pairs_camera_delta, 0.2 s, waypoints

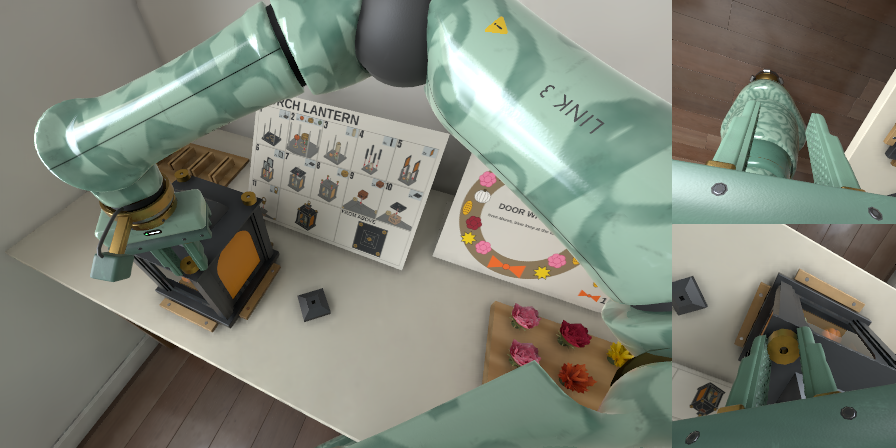R -217 59 433, 0 63 78, -96 21 -18, 23. L -424 238 298, 1 63 78, 32 -74 59, 40. Base. Head -20 51. Camera 579, 0 -63 -78

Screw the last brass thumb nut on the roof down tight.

R: position x=+0 y=+1 z=-3 rotation rx=-0.2 ry=+16.9 rz=+21.6 grip=-6 | L: position x=+0 y=+0 z=+0 | base forward=+0 left=+0 turn_left=+0.0 | head pan=+0.1 tilt=+0.0
